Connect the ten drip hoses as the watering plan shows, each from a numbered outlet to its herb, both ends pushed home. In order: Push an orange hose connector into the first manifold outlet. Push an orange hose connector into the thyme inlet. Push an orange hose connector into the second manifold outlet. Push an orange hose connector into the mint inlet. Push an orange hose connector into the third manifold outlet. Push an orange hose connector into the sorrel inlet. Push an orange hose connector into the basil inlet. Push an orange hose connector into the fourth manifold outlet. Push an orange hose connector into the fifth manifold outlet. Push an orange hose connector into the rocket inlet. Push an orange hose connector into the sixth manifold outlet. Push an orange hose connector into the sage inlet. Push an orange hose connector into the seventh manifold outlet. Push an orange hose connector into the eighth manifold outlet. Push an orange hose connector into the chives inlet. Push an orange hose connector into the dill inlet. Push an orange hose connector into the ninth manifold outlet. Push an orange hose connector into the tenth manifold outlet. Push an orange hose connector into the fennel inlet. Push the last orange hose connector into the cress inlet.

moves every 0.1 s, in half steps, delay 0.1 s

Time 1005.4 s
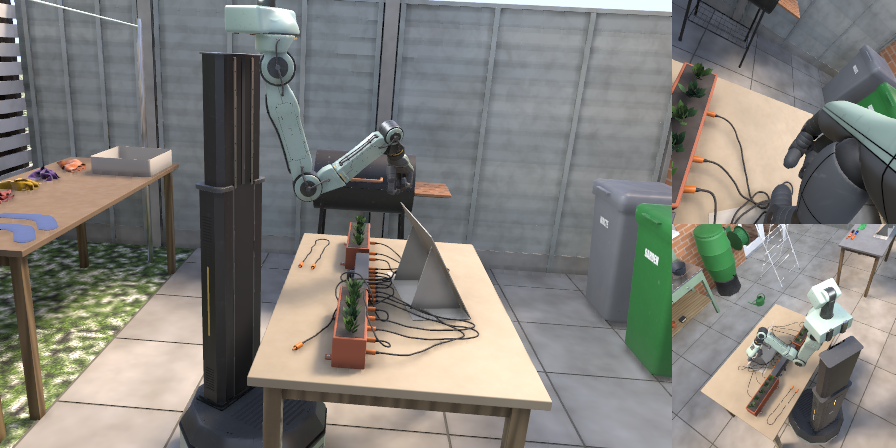C517 R562624753500599487547511588011t522535629i523578630m508552590r487548580e481611723

R396560529502450503500
R400564524502448503500
R402570520502444503500
R403574515502442503500
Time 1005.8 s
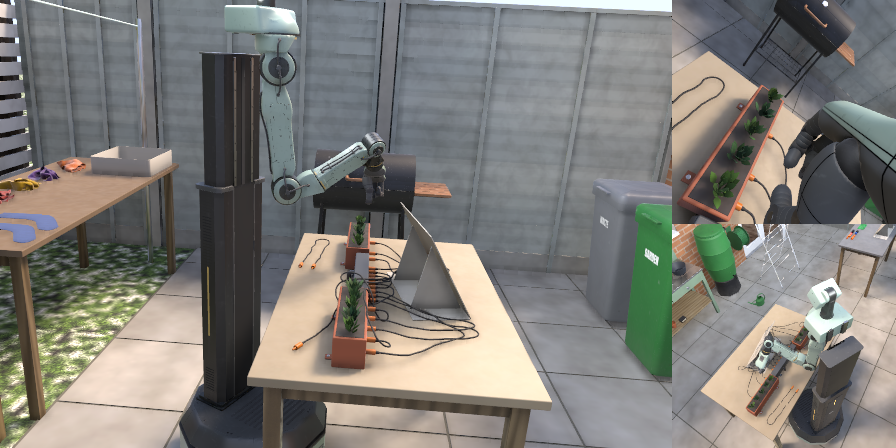C517 R539636760505599488511511599011t522535629i523578630m508552590r487548580e463614722

R403576510502442503500
R404576508502440503500
R406578504502438503500
R407578498502438503500
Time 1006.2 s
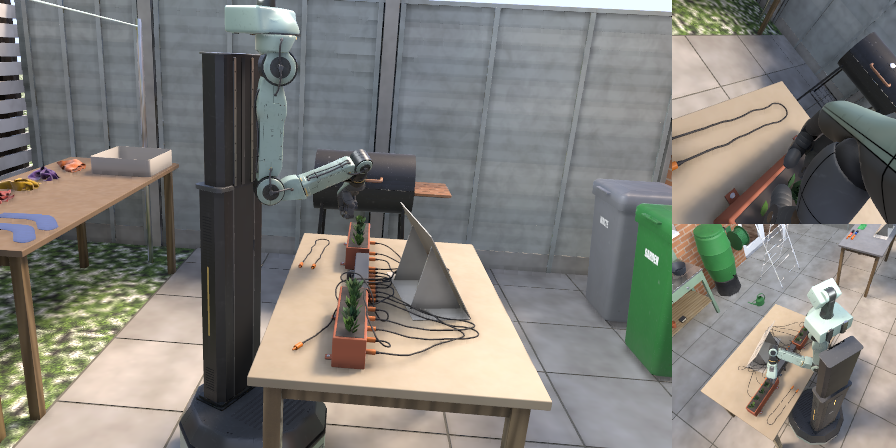C517 R518653763508599492467510594011t522535629i523578630m508552590r487548580e449614719

R408578495500438504500
R408578495498436504500
R408576495498434504500
R411574493498436504500
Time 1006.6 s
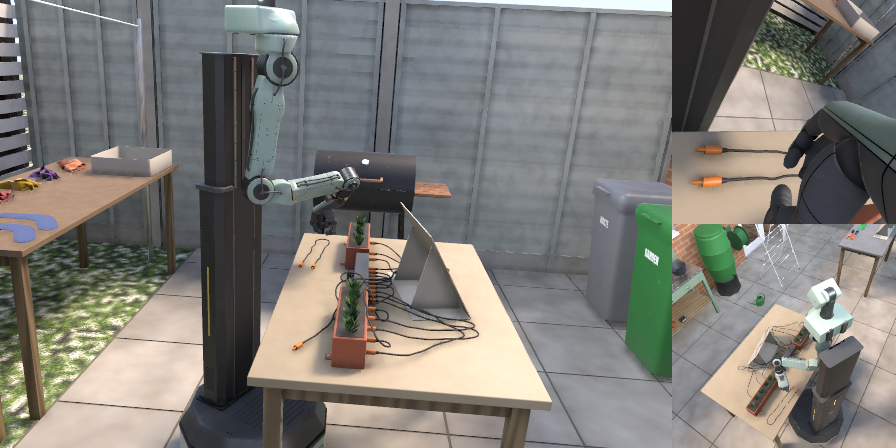C517 R498671763509599495426510567011t522535629i523578630m508552590r487548580e440613714

R426564494499444503500
R446550496499454503500
R468536498499466503500
R486524499501478502500
